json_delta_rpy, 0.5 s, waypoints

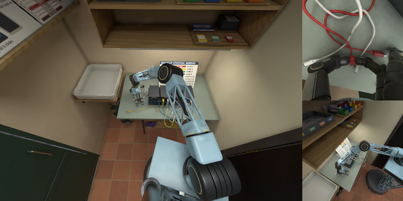R 625 583 6, -14 3 -99, -71 -70 8, 11, tips 0 -19 157, 30 111 168, 0 15 159, -30 104 172. Base. Camera 8 223 999, 53 16 -83, 28 -96 0

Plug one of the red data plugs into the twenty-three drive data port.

{"arm": {"position": {"x": 0.1, "y": 0.1, "z": 3.1}, "rotation": {"roll": 0.4, "pitch": -0.3, "yaw": 0.0}, "grip": 0.00, "thumb": {"thumb_x": 0.0, "thumb_y": 18.3, "thumb_z": -11.5}, "index": {"index_x": 0.0, "index_y": -2.9, "index_z": 2.0}, "middle": {"middle_x": 0.0, "middle_y": -29.1, "middle_z": -19.2}, "ring": {"ring_x": 0.0, "ring_y": -4.0, "ring_z": 2.3}}}
